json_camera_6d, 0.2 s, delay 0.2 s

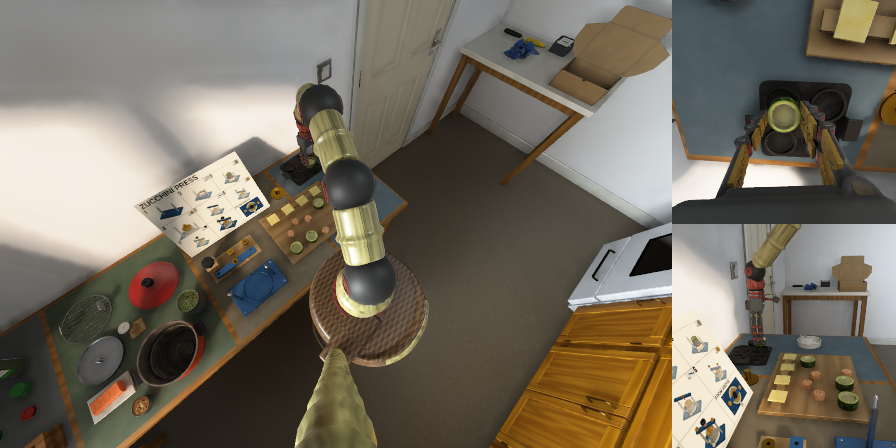R -135 -338 1181, 0 43 90, -66 68 -33, 53. Base. Camera 986, 0 -43 -90
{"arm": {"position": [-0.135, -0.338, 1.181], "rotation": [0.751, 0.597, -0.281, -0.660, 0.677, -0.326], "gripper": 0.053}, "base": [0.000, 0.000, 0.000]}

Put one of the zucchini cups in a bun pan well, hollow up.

{"arm": {"position": [-0.130, -0.333, 1.191], "rotation": [0.751, 0.597, -0.282, -0.660, 0.677, -0.327], "gripper": 0.049}, "base": [0.000, 0.000, 0.000]}
